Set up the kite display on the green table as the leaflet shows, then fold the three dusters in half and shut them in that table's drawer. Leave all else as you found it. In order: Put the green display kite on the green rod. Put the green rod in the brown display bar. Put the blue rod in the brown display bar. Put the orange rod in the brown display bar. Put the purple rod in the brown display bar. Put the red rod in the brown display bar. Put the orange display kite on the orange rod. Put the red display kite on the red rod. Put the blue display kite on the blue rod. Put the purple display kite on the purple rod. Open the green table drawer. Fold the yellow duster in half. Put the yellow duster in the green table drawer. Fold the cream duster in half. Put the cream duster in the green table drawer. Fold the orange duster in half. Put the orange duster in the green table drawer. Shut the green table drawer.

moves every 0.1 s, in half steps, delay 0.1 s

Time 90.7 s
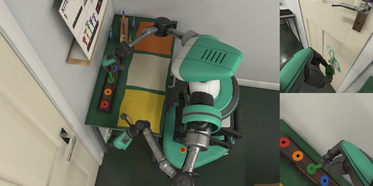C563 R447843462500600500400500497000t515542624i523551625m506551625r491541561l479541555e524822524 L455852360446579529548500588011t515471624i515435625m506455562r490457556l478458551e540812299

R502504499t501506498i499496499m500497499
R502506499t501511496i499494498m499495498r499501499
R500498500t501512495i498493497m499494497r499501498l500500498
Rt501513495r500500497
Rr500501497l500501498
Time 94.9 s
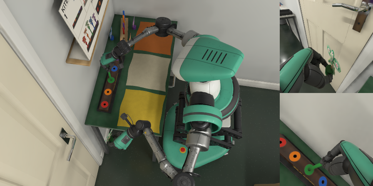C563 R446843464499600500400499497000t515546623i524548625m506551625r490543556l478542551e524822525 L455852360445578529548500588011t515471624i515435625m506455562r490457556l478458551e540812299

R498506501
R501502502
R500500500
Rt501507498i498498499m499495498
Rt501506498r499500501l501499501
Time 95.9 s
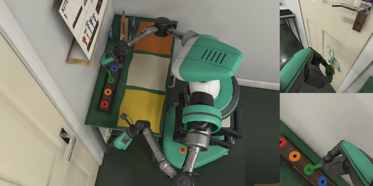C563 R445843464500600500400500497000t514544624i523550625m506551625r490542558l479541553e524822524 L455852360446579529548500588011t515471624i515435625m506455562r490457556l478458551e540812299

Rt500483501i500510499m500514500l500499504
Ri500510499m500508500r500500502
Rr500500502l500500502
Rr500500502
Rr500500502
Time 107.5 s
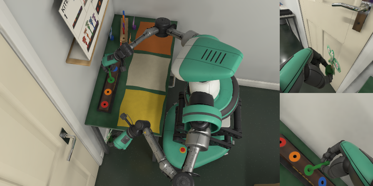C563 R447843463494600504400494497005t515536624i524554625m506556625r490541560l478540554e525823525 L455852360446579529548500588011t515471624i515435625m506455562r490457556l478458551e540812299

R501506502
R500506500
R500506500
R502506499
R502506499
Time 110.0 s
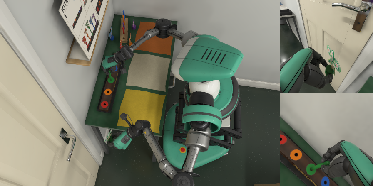C563 R446849463494600504400494497004t515536625i524553625m506557626r490541560l479540554e526826525 L455852360446579529548500588011t515471624i515435625m506455562r490457556l478458551e540812299

R496500505
hold
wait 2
R500498500t500502499i500499499m500498499
Rt501500500i500500501m500499500
Rt500499500i500501500m500501500
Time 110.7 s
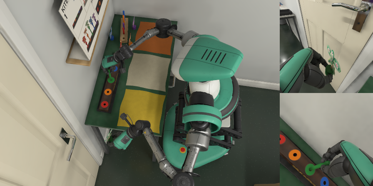C563 R446849464494600504400495497004t515536625i524553625m506557626r490541560l479540554e526826525 L455852360446579529548500588011t515471624i515435625m506455562r490457556l478458551e540812299

Rt500498500i500502500m500502500
Rt499498500i500503500m500503500
Rt500497500i500503500m500503500
Rt500493499i500509500m500508499r500500502l500500502
Ri500509500m500506499l500499504
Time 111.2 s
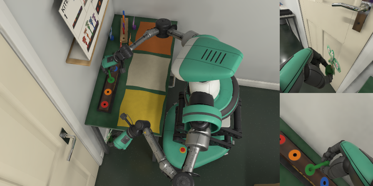C563 R446849464494600504400494497011t515533625i524557625m506560626r490541560l479540554e526826525 L455852360446579529548500588011t515471624i515435625m506455562r490457556l478458551e540812299

Rt500496500r500500503
Rt500499500
R502494499499500498500r500500502l500500502
R500488500r500500502
R500480500498500497500
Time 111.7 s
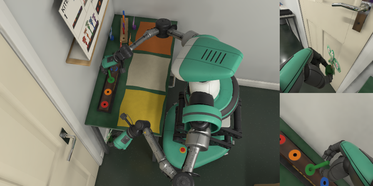C563 R446849464494600504400495497023t515527624i524565625m506566625r490541563l478539558e526826525 L455852360446579529548500588011t515471624i515435625m506455562r490457556l478458551e540812299

R500478500497500495500r500499501
R500476500496500493500r500499501 Lt500488497
R500476500497500495500
R500478500498500497500
R500484500498502497500
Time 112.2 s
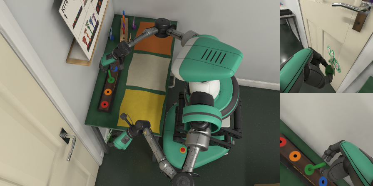C563 R446843464499600501400499497023t515528624i524566625m506566625r490540566l478539559e524824524 L455852360446579529548500588011t514471624i515435625m506455562r490457556l478458551e540812299

hold
hold
hold
Rt500505500i500496500m500496500
hold
Ri500496500m500495500
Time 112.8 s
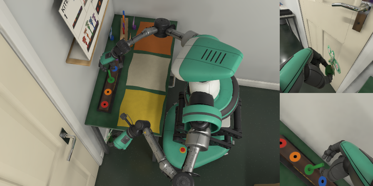C563 R446841463501600500400501498022t515528624i524565625m506565625r490540566l478539559e523823523 L455852360446579529548500588011t514471624i515435625m506455562r490457556l478458551e540812299

Rt500504500i500495500m500495500
Rt500504500m500495500
Rt500504500i500495500m500495500
Rt500504500i500495500m500495500
Rt500504500i500495500m500495500
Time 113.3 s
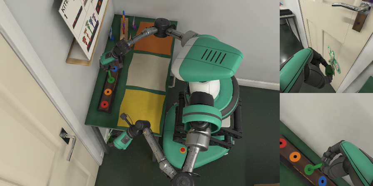C563 R446841464500600500400500498007t515536624i524558625m506557625r490540566l478539559e523823523 L455852360446579529548500588011t514471624i515435625m506455562r490457556l478458551e540812299

Rt500504500i500495500m500495500
Rt500504500i500496500 Lt502488497
Rt500504500
Rt500504499i499497499m500497499l501500500
Rt501511496i498494498m499494497r500500498l501500498
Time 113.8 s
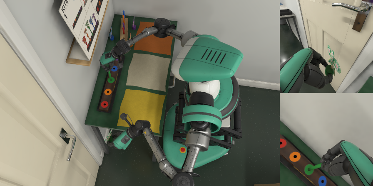C563 R446841464500600500400500498000t515541625i524551626m506551625r490540566l478539559e523823523 L455852360446579529548500588011t514471624i515436625m506455562r490457556l478458551e540812299

Rr500500497
Rt500504499i499498499m500498499r500500497l501500497
Rt500503499r500500497
R500502500r500500497l500500498
R500504500r500501498l500501498
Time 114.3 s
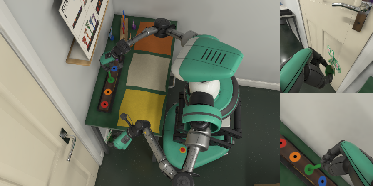C563 R446841464500600500400500498000t515542624i523551625m506550625r490540562l479540556e523823523 L455852360446579529548500588011t514471624i515436625m506455562r490457556l478458551e540812299

R500506500
R502506499
R503506501
R501506502
R500508500
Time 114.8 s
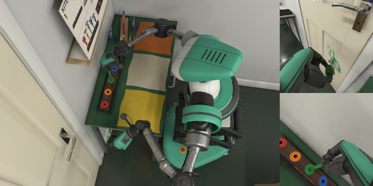C563 R446842464500600500400500498000t515542624i523551625m506550625r490541560l479541555e524823524 L455852360446579529548500588011t514471624i515436625m506455562r490457556l478458551e540812299

R500500500
Rt501510497i499495499m499497499
Rt502516494i498492497m499494497r500501499l500500499
Rt502517493i498491496m499493496r500501498l500500498
Rt501514494i498493497m500494497r500501497
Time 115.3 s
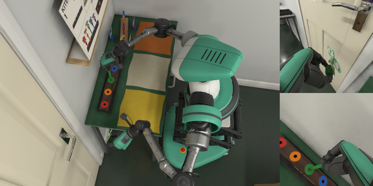C563 R446842464500600500400500498000t515543624i523550625m506549624r490542560l479541554e524823524 L455852360446579529548500588011t514471624i515436625m506455562r490457556l478458551e540812299

Rt502515494i498492497m500493497l500501498
Rr499501498
Rt501511496i498494498m499495498r499501497l500501498
R500506500t500501499i500499499m499501500
R500512500t500501499r500500501l501499501
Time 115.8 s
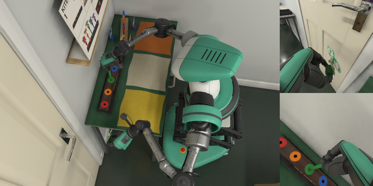C563 R446842464500600500400500498000t516543624i524550626m506549625r490543556l478542551e524824524 L455852360446579529548500588011t514471624i515436625m506455562r490457556l478458551e540812299

R500516500t500502499r500499504l501499503
R500520500t501509497i499496499m500498500
R501526502t501513495i498493498m499496499r500500501
R501528502t501507498i498496499m500498501
R501532502r500500501
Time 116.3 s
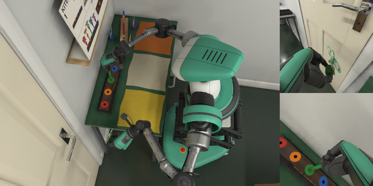C563 R446843463499600500400499498000t515542624i524549625m506548623r490542559l479541554e524824524 L455852360445578529548500588011t514471624i515436625m506455562r490457556l478458551e540812299

R498532501t501507499r500499501l500499501
R498534501
Rt500509497i499496498
R499536503t500510496i499495498m500498500
hold
Rt501512496i498494498m500497500r500501499l501501499
Rt501513496m500497500r500501498
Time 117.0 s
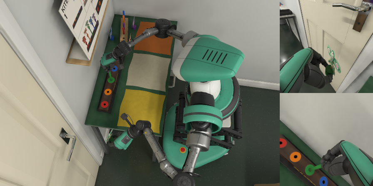C563 R446843463499600500400499498000t516542624i524549625m506546622r490541560l478540554e524824524 L455852360445578530548500588011t514471624i515436625m506455562r490457556l478458551e540812299

Rt501514495i498493497l500501498
Rt501515494m500496499r500500498
Rt501516494i498492497r500501498l500501498
hold
R497504502500500500500m499496499
R497510502501500497500i496491496r500500499
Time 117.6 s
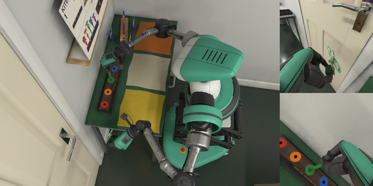C563 R446843463499600500400499498000t517545623i525550626m506546623r490543557l478542552e524824524 L455852360445578530548500588011t514471624i515436625m506455562r490457556l478458551e540812299

R498516501t499505498i498497498m500501500r499500500
R504510502t500507497i498497498m500501500r500499502l501499502 Lt503487497
R504504502501500497500t501514495i498493497m500498499
Rt500513495i497491497m500496499r500500501l500500501
Rt500507498i498494499m500498501
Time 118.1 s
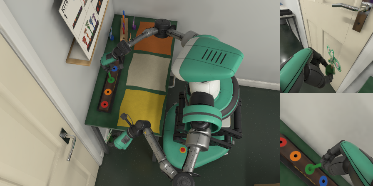C563 R446843464500600501400500498000t516544624i524551625m506547623r490542559l479541553e524824524 L455852360446579529548500588011t516471624i515435625m506455562r490457556l478458551e540812299

Rt499505498r500500501l500500501 Lt500488496
hold
R500502500
R500498500t500502499i501503501m500505501r500500502l500500501
R500492500t499492500i501510501m501514502r500499504l500500502
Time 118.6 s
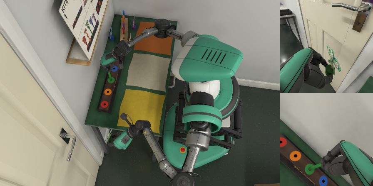C563 R446843464501600501400501498000t516542624i524549625m506546624r490542560l478541554e524824523 L455852360446579529548500588011t516471624i515435625m506455562r490457556l478458551e540812299

Rt499485500i501516500m501522503r500500504l501498505
Rt499485500i500514499m500516501r500500502l501498503
Ri499510499m500509500r500500502l501499503
Rt500496500
hold
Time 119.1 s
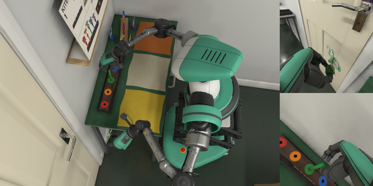C563 R446842464501600501400501498024t515527624i524566625m506566625r490541564l479539559e524824523 L455852360446579529548500588011t515471624i515435625m506455562r490457556l478458551e540812299

Rr500499501l500500501
hold
Rr500499501
hold
hold
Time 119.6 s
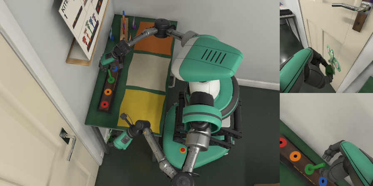C563 R446842464501600500400501498026t515526624i523567625m507567625r490540566l479539560e524824523 L455852360446579529548500588011t515471624i515435625m506455562r490457556l478458551e540812299

R500506500
R500514500
R500522500
R498526501
R498524501
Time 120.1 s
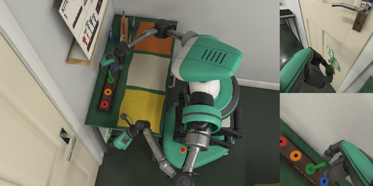C563 R446845463501600500400501498026t515526624i523567625m507567625r490540566l479539560e524825524 L455852360446579529548500588011t515471624i515435625m506455562r490457556l478458551e540812299

R500520500
hold
hold
Lt499488497
hold
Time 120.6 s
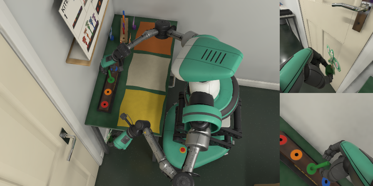C563 R446849464501600500400501498026t515526624i523567625m507567625r490540566l479539560e525827524 L455852360446579529548500588011t515471624i515435625m506455562r490457556l478458551e540812299

Rt500502500i500498500m500497500
Rt500505500i500496500m500495500
Rm500495500
Rt500504500i500496500m500494500
Rt500504500i500496500m500494500 Lt502488497
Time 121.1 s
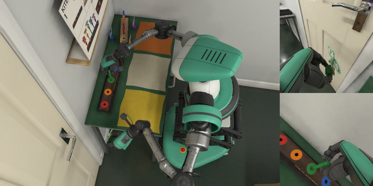C563 R446849464501600500400501498018t515530624i523563625m507562626r490540566l479539560e525827524 L455852360446579529548500588011t513471624i515436625m506455562r490457556l478458551e540812299

Rt500504500i500496500m500494500
Rt500504500i500496500m500494500
Rt500504500i500496500m500494500
Rt500499500i500496500m500499499
Ri500495500
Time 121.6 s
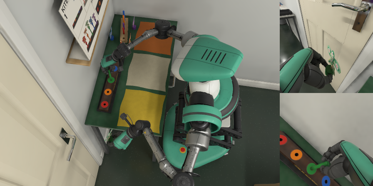C563 R446849464501600500400501498008t515534625i523557625m507555627r490540566l479539560e525827524 L455852360446579529548500588011t514471624i515436625m506455562r490457556l478458551e540812299

Ri500495500
Ri500495500
R500500500t500506499i500500499m499498499l500500499
Rt500508498i500500499m499497499r500500497l500500497
Rt500506498i500502499
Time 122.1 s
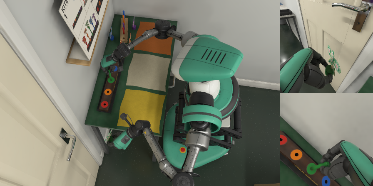C563 R445849464501600500400501498005t515534624i524553625m506555625r490540566l479539559e525827524 L455852360446579529548500588011t514471624i515436625m506455562r490457556l478458551e540812299

Rt500505499i499499500m500496499r500500497l501500497
Ri499498499r500500497l501501498
hold
Rr500501498l500501498
hold
R500498500 Lt503487497
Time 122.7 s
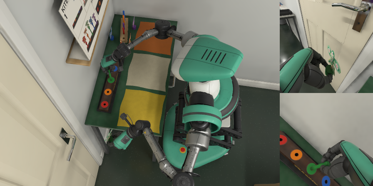C563 R445849464501600500400501498005t516535625i523553624m506555625r490540561l479540555e525827524 L455852360446579529548500588011t514471624i515436625m506455562r490457556l478458551e540812299

hold
R500496500
hold
R502496499
R502496499
